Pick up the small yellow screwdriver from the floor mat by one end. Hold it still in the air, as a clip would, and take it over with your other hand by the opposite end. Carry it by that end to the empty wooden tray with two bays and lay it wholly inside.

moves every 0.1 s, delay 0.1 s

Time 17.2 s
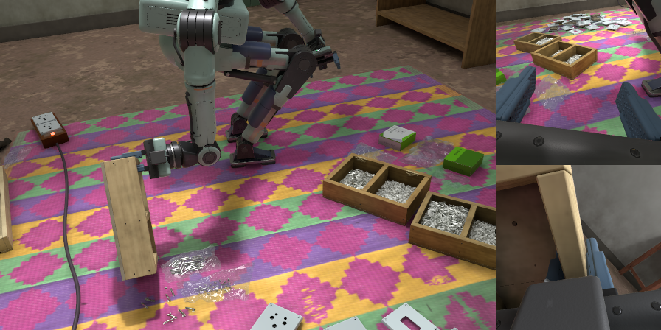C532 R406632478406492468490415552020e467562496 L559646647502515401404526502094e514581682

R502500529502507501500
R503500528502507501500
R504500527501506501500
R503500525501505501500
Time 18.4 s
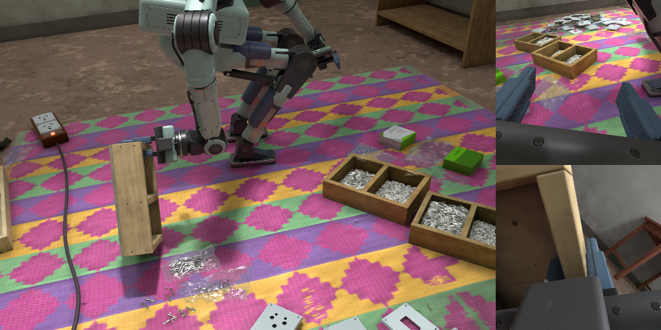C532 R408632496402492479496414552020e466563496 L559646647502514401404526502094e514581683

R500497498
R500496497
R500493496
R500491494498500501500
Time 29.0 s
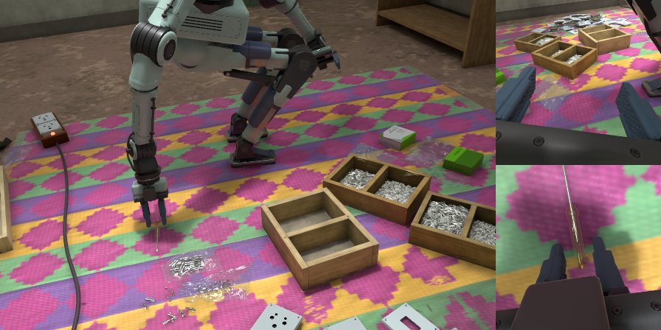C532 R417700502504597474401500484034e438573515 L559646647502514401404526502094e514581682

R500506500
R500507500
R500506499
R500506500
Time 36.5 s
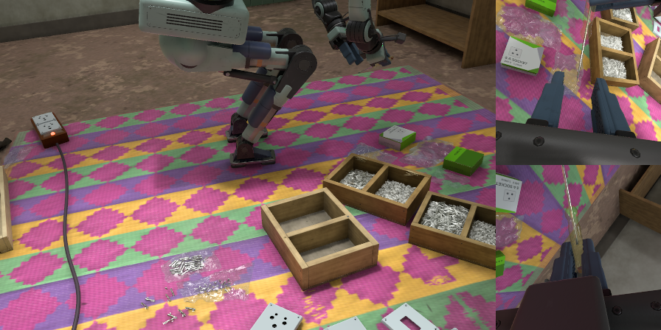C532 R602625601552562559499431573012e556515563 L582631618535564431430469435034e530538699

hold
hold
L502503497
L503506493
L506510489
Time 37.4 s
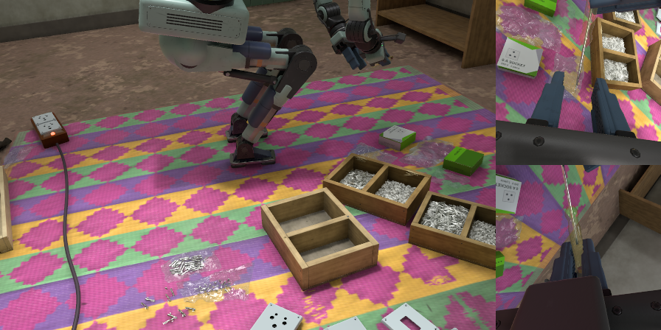C532 R602625601552562559499431573012e556515563 L585635613535564432431469435034e533543693

L505508491
hold
hold
hold
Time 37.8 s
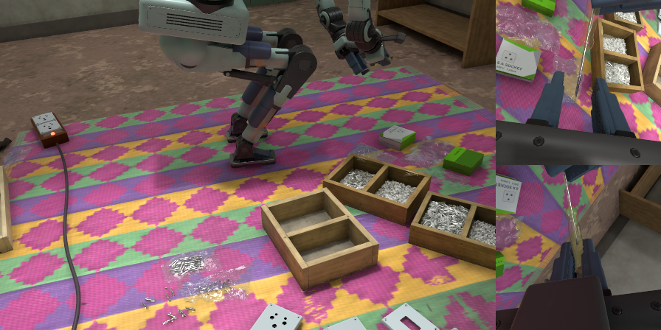C532 R602625601552562559499431573012e556515563 L586637611535564432431469435034e534544690

L500501500501500500466
hold
L500500500
hold
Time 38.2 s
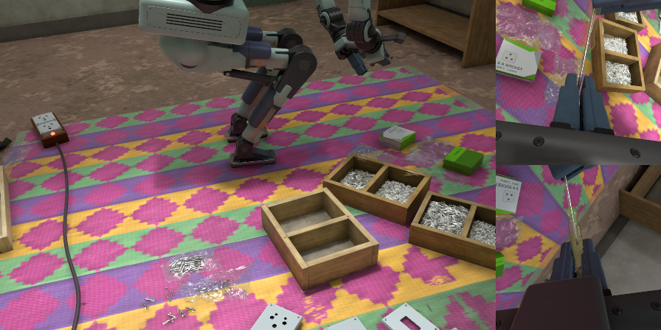C532 R602625601552562559499431573012e556515563 L586638611535564432431470435001e534545690

hold
hold
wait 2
R500500500500500500534
hold
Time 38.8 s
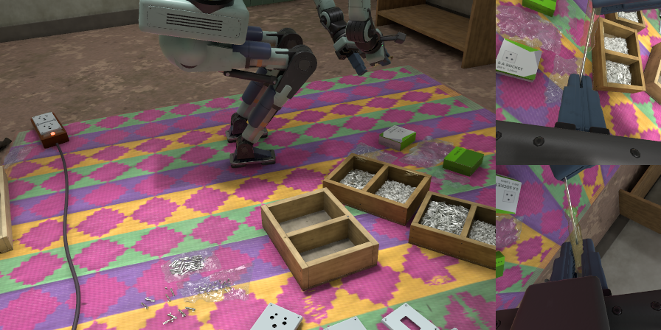C532 R602625601552562559499431573027e556515563 L586638611535564432431470435001e534545690

hold
hold
R498498497
R495495491
R491493480
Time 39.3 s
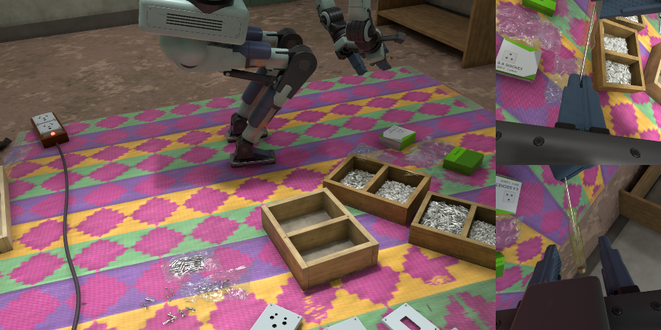C532 R601624601552562559500431573046e556514562 L586638610535565432431470435001e534545690

R488494467
R485498453501504502500
R482503441503510507500
R479509433506517512500
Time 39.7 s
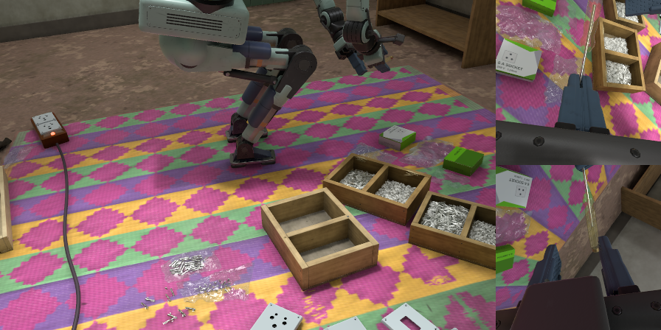C532 R597623588553563557504431572046e555512555 L586638611535565432431470435001e534545690

R477514430508523516500
R476517431510527518500
R475518436510529519500
R473519440511530519500
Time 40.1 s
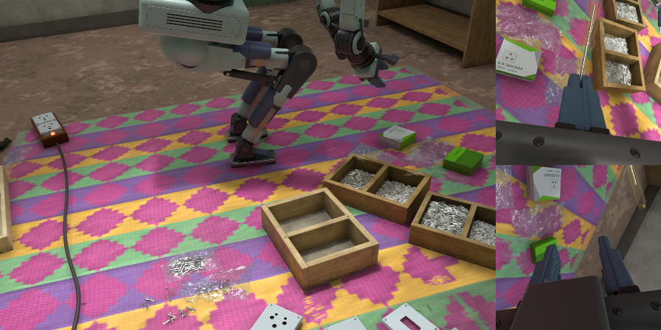C532 R589628565555568549536428560046e553513543 L586638611535565432431470435001e534545690

R472520444511531519500
R471520446512531518500
R470521450512531517500
R469521452513531516500
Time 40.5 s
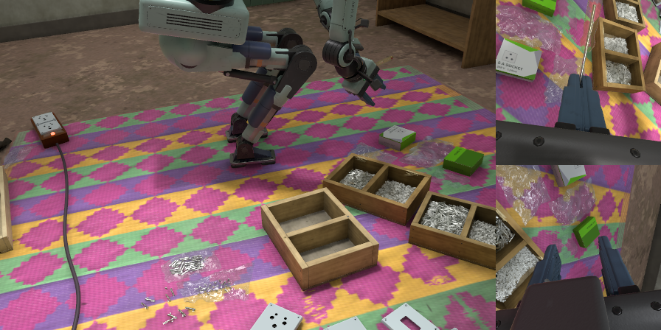C532 R580634548556573539566432532046e549517533 L586638611535565432431470435001e534545690

R468522455513531516500
R467522457513531515500
R465522459513531515500
R464522461514531514500
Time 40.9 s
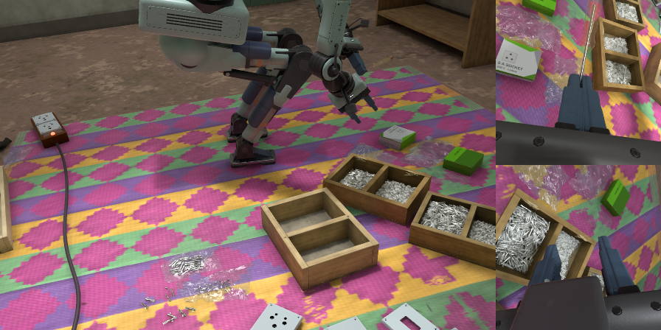C532 R569641533555578531582443497046e544521523 L586638611535565432431470435001e534545690

R462523462514531514500
R460524465514532513500
R459525467514532513500
R457526469514532512500
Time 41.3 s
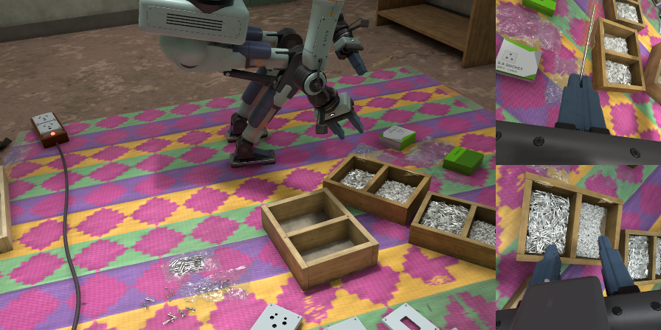C532 R557649522553581524582460459046e538527515 L586638611535565432431470435001e534545690

R455528470515532512500
R452530472515532511500
R451531473515532511500
R449533476515531510500
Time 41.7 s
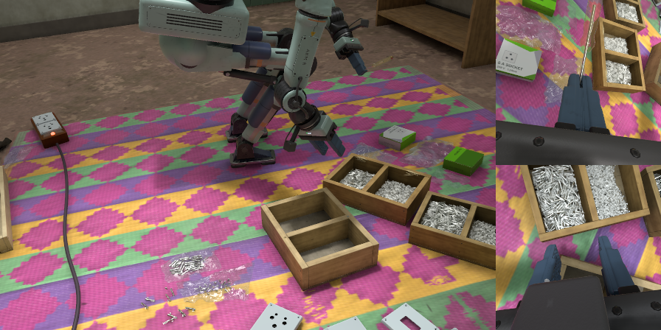C532 R542658512550584520565479427046e529536506 L586638611535565432431470435001e534545690

R448536479514530510500
R450537484513527508500
R457536488510522506500
R466532492507515504500
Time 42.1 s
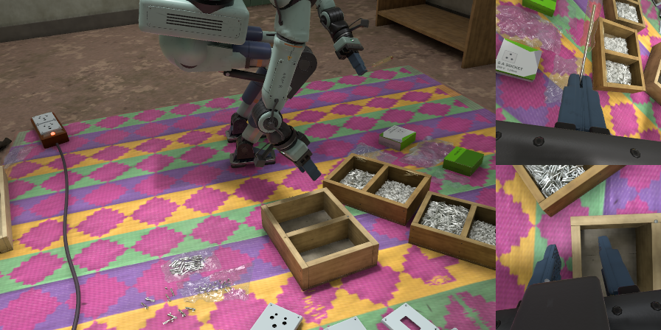C532 R526670506547586518540497409046e517547501 L586638611535565432431470435001e534545690

R478526495
R487519497
R494511499
hold
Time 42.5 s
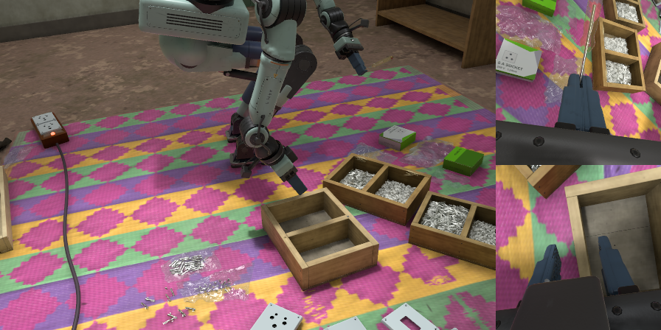C532 R520677505547587517534500406046e512554501 L586638611535565432431470435001e534545690

hold
hold
R501505500
R502511500
R503520501
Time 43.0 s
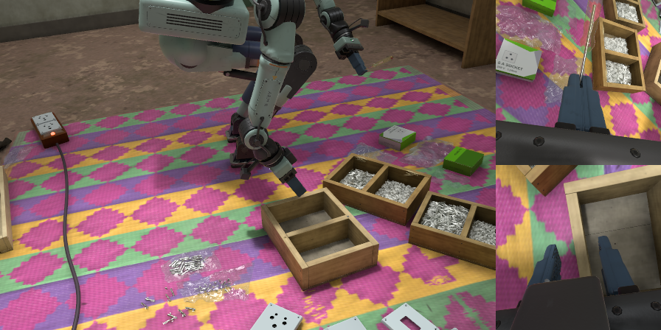C532 R520678505547587517534500406046e512556502 L586638611535565432431470435001e534545690

R503526502
R503531502
R502533501
R502532501
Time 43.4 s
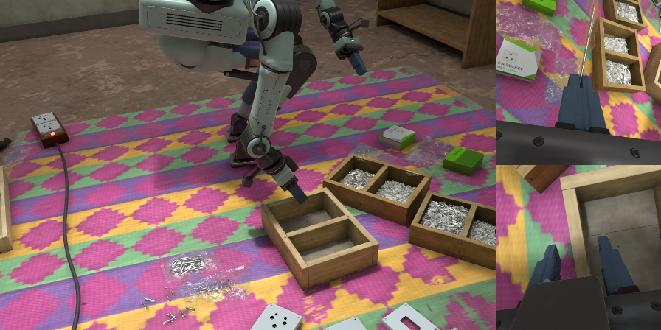C532 R521687505547587517534500406046e509564505 L586638611535565432431470435001e534545690

R501529500
R500523500
R500517500
R500510500
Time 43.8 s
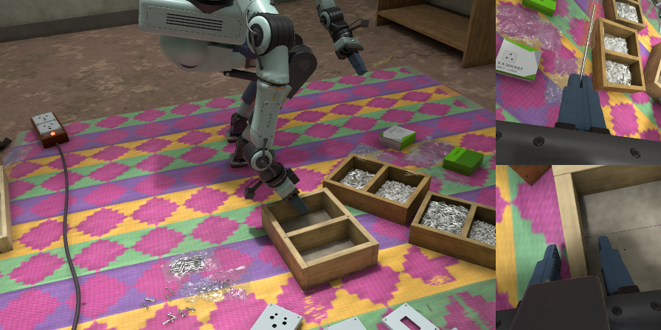C532 R521696506547587517534500406046e505573510 L586638611535565432431470435001e534545690

R500505500
hold
R500501500500500500460
R500500500500500500460
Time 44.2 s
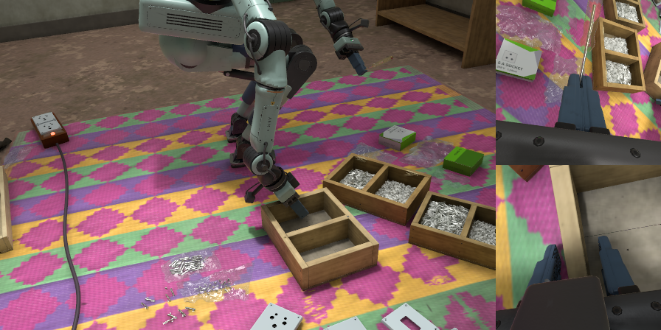C532 R521697506547587517534500406046e505574511 L586638611535565432431470435001e534545690

R500500500500500500460
hold
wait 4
R500494500 L500500499
R500488499499500500500 L501499498
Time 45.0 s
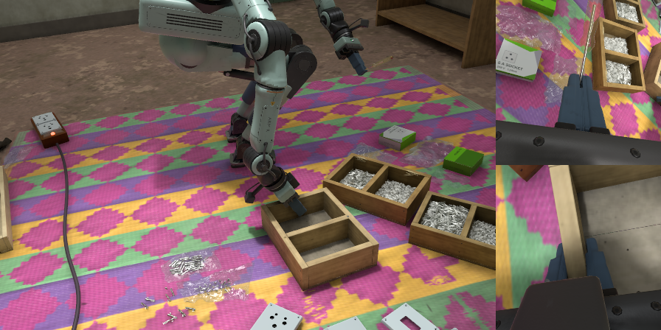C532 R521697506547587517534500406020e505574510 L586638610535565432431470435001e534545690

R501478499498500499500 L501499498502500500500
R501468497495499499500 L501498498503500501500
R503458497494499497500 L500499498504500501500
R504447498 L500499498504500502500
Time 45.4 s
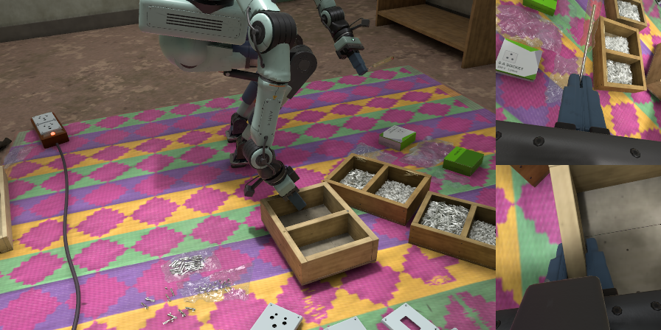C532 R521689506546587517534500406020e509565506 L586637610535567434431471434001e534545691

R508446502496495499500e521448482 L500500498505500502500
R513448504496490499500e523450488 L501498497505500502500
R517456508496484500500e525457496 L500498497506500502500
R518463510496480500500 L501498498507500502500e496508502
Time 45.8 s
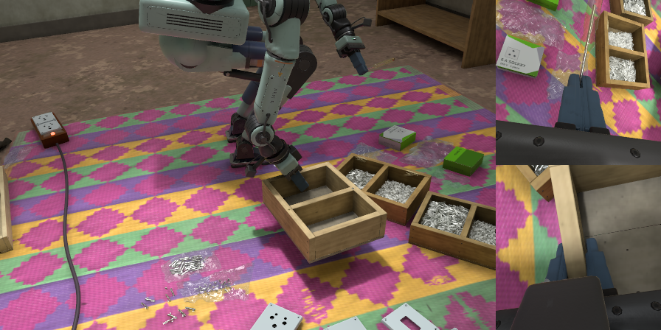C532 R524673507545587520542499409020e516549501 L586637609533571438431473432001e533547691

R519470511495478500500 L501499498508499503500
R520475512495478500500 L501499498508499503500
R520479513496478499500 L500498497508500503500
R520482513496478499500 L501498497509500503500
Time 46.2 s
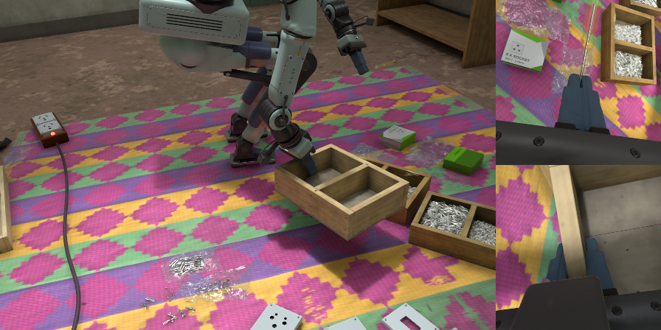C532 R530665512536589529563499422020e525540504 L587637608531577445433477430001e533548691

R520484514496478498500 L501498498509500503500
R520485514496477498500 L501498497510500504500
R519486514495478497500 L500499498510500504500
R519487515495478496500 L500498497509500504500
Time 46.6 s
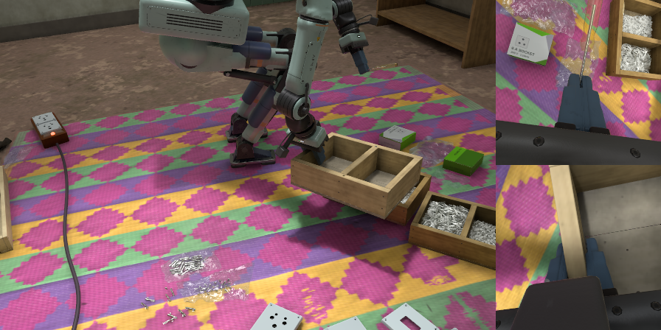C532 R536661517526590536581499441020e532535510 L587636607528584453433482428001e536545686

R519489515495478496500 L500498498509499503500
R518490516496478496500 L501498498509499503500
R518491517497477496500 L501498498510500503500
R517491517498478496500 L500498498510500504500
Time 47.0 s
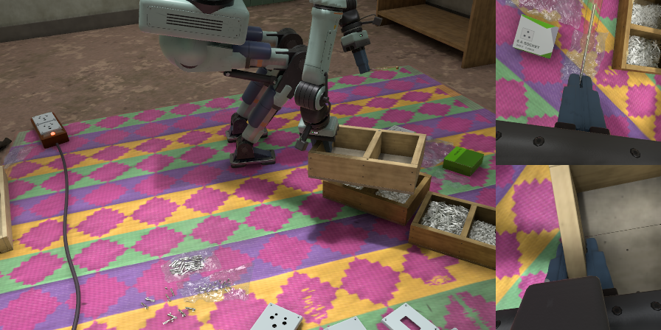C532 R542658523517590539593498464020e539532516 L587636607525589463434487426001e539542682

R517492517499478496500 L500498497509500504500
R517492517499478496500 L500498497509500504500
R517493518499478496500 L500498498509500503500
R516493519500478496500 L500497498508500503500
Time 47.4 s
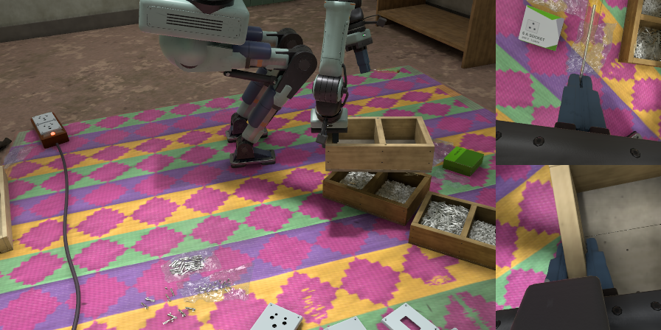C532 R546656529507591542599498489020e544531524 L587635606521594472435492425001e542539676

R516494519500478496500 L500497498508500503500
R515494520501478496500 L501497498507500503500
R515495521501477496500 L500497497507500503500
R514495521502477496500 L500498498506500502500
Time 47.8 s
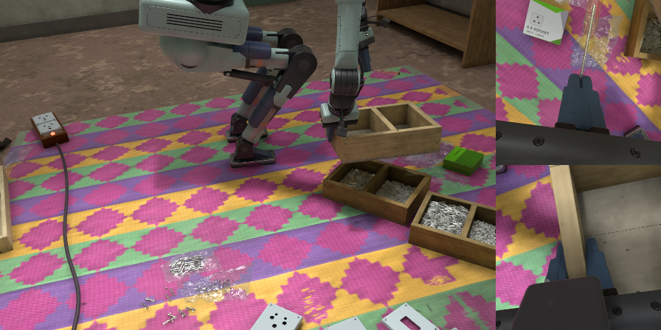C532 R551655535495590543599498515020e549531533 L587634605518596480435496424001e543538671

R513496522502478496500 L500498498505500502500
R513496523503478496500 L500498499504500502500
R513496524503478497500 L500498498504500502500
R513496525504478497500
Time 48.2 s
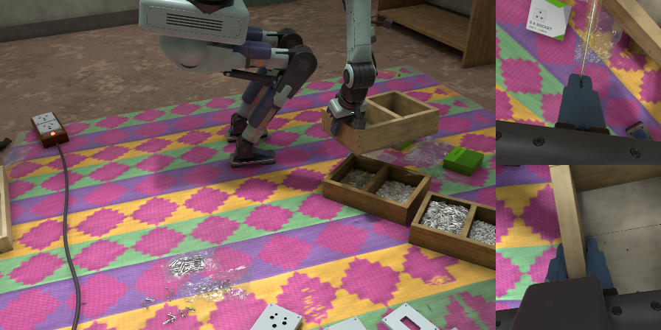C532 R554654543484589542592498539020e553532542 L587633604515598485435499424001e544537667

R513496526504478497500 L500499497502500501500
R513496527504478497500 L501498497
R511497528504479497500 L501498497501500500500
R510497528505480497500
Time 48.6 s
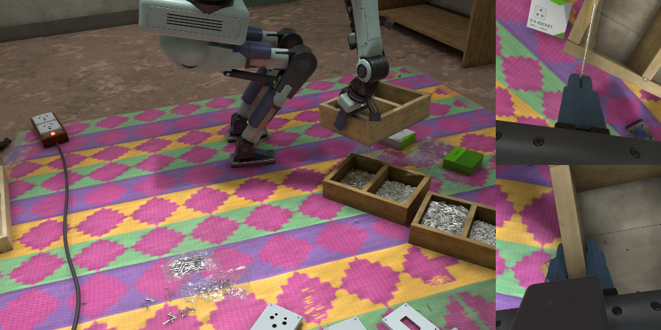C532 R558654551473588538579498561020e555533552 L587633603515598487435500424001e544537665

R509498526505483498500
R508498523505486498500
R508498521505491498500e502507513
R506498519e501503509
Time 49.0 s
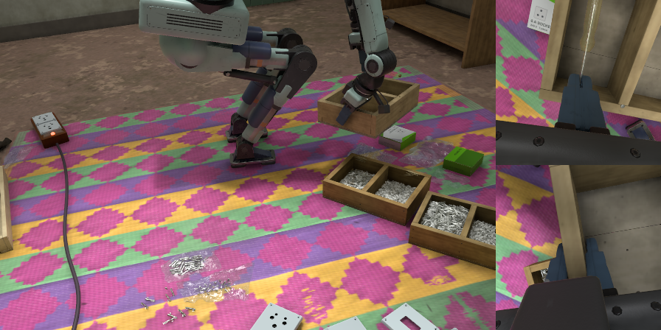C532 R560654559465587535567497574020e556535559 L587633603515598488435500424001e544537665

R505498514504497497500e501501504
Re500500498
R502498503503499498500e501500495
R502497501e501500493
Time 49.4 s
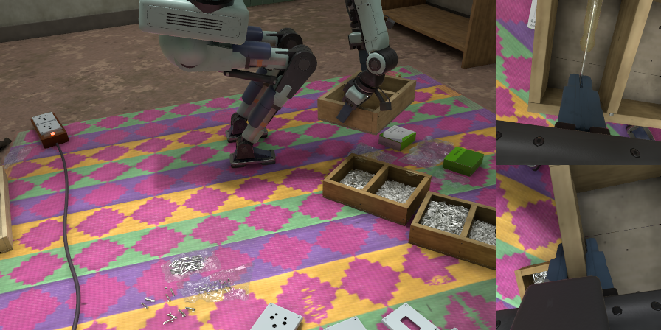C532 R561654562464587535565496576020e556536562 L587633603515598488435500424001e544537665

Re501499493
Re500499493
Re500499493
Re500499493
Re500499493 L500503500
Re500499493 L499508500
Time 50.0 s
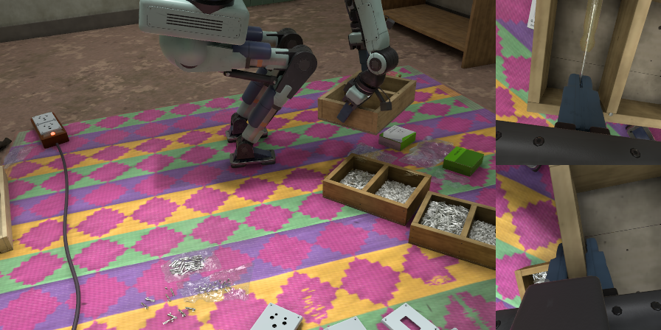C532 R561654562464586535565497576020e556536562 L587633603515598488435500424001e544537665

Re500499493 L499516500
Re500499493 L499522500
Re500499493 L499528500501500500500
Re500499493 L499533499
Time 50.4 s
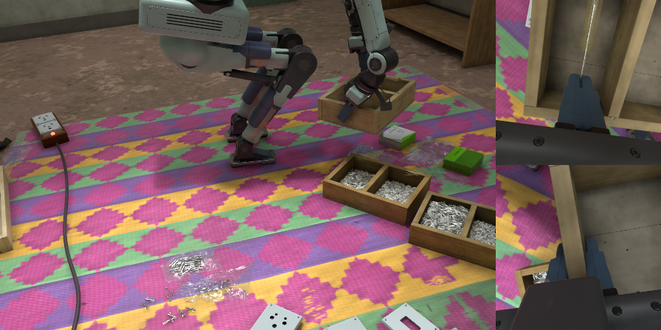C532 R561654562464586535565497576020e556536562 L587638603515598488435500424001e544541663

Re500499493 L499535499502500499500
Re500499493 L500534500
Re500499493 L500531500
Re500499493 L500527500
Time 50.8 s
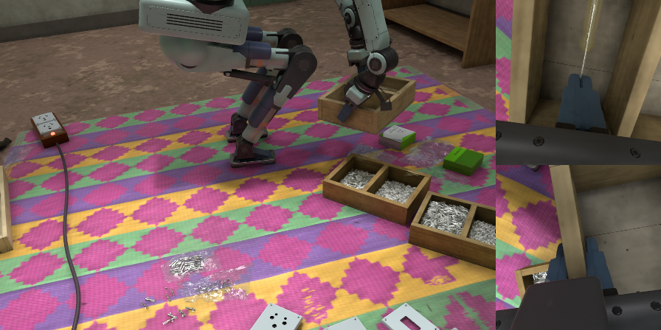C532 R561654562464586535565497576020e556536562 L587649603515598489435502424001e542549659

Re500499493 L500521500
Re500499493 L500516500
Re500499493 L500510501501500500519
Re500499493
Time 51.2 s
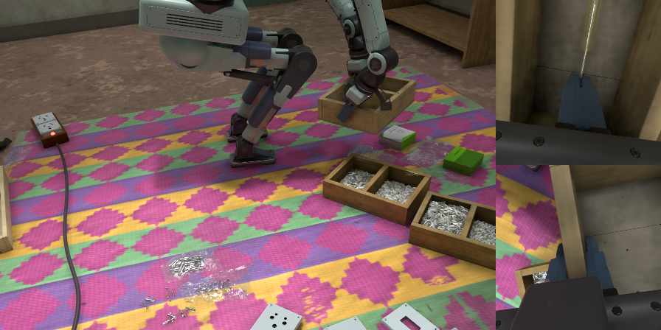C532 R561654562464586535565497576020e556536562 L587656603515598489435502424001e541553656

Re500497493
Re500498492 L500501500500500500500
R502497501504500497500e501500492
Re501499492
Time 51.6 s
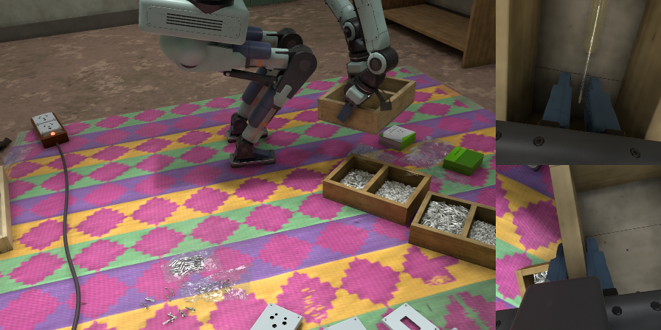C532 R561654562464587534565497576020e556536562 L587657603515598490435502424020e540554655

Re501498491
Re500498491
Re500498491
Re500497491
Re500498491
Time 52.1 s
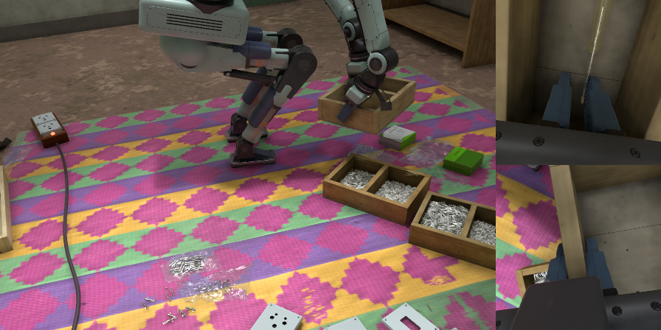C532 R561654562464587534565497576020e556536562 L587657603515598490435502424020e541554656

Re500499491
Re500499491
Re500497491
Re500498491 L500499500
Re501498493 L500492500
Re500499492 L500483500
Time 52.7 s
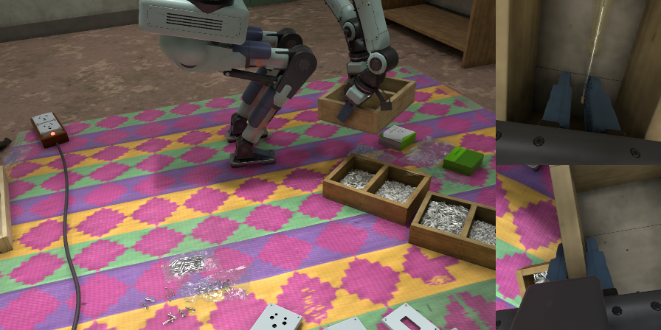C532 R561654562464587535565497576020e556536562 L587657603515598490435502424020e541554656

Re501498493 L500470500
R501498499e500497492 L500460501
R500498495e500498489 L500452503499499498500
R499498489503501497500e499497485 L501449507498498496540
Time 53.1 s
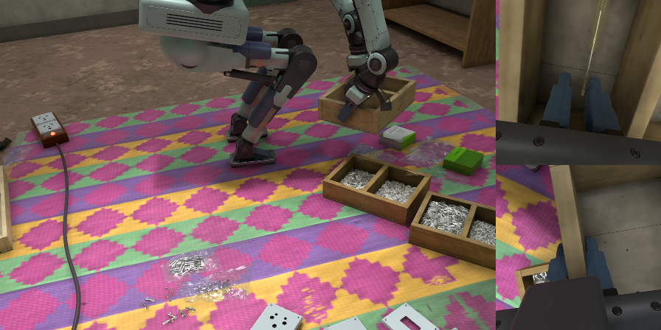C532 R561654562464586535565496576020e556536562 L587647603515598490435502424020e543545661

R497497484502504497500e499497481 L503454511496495492540e503465534
R497497481502508497500e499495478 L504463514493493488540
R496498479501512497500e498493474 L504474517491491484540
R495498477501515497500e497493471 L504480518490490483532
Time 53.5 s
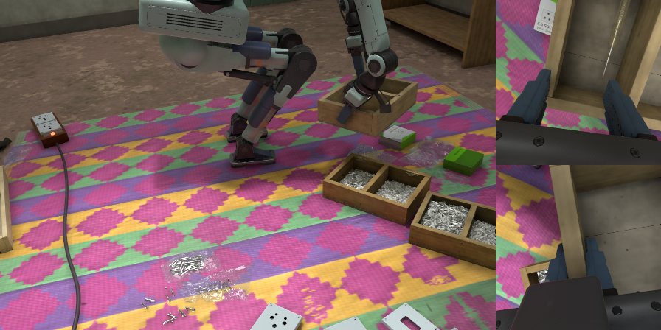C532 R560654558466587537569496572020e555535557 L588633607525596486440505420077e543535672

R493498474500518497500e496492468 L503485518488490482500
R493498474500520497500e495492468 L504487519488490482500
R491498474500521497500e494493467 L504489520487490483500
R492498474500521497500e493493468 L505490521488491483500
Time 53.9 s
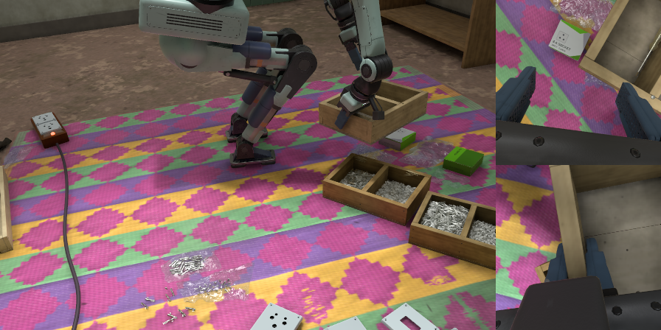C532 R557654549474588541582498557020e554534549 L589628613546587479450505413094e538537685

R491499474500521497500e491494465 L504491520488492485500
R491500475500521497500e490494466 L503493519490494487500
R491500476500521496500e489494466 L503495516492495490500
R490500477500521496500e488494467 L502496512494497493500
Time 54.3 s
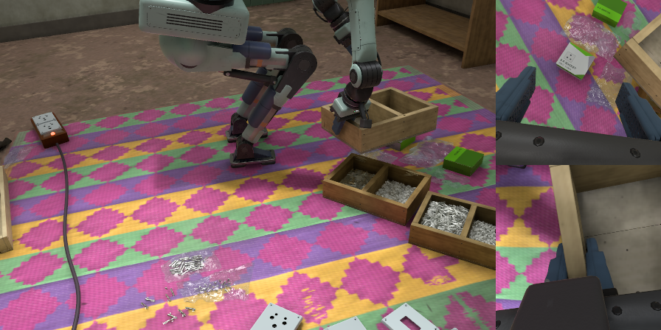C532 R554655541485589544594499535020e552533540 L590625619561575474458501409094e530545697

R490500477500521496500e487494468 L502498508
R490500478500522497500e487495470
R489501479499522497500e486495470
R489501480499521496500e485495470 L500500501500500499500
